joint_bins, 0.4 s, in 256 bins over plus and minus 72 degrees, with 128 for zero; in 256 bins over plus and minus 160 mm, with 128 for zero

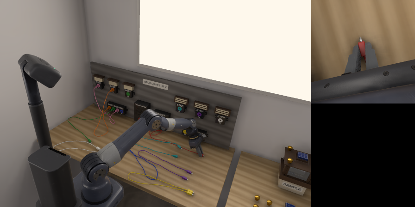R joints 26 70 39 -29 62 80, 631 -384 15, -3 -47 -88, -100 7 -1, 12. Torso joints 425. Base. Camera -566 -613 1037, 79 38 -49, 45 -89 4

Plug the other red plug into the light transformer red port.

126 121 133 129 129 124 1 128 128 128 128
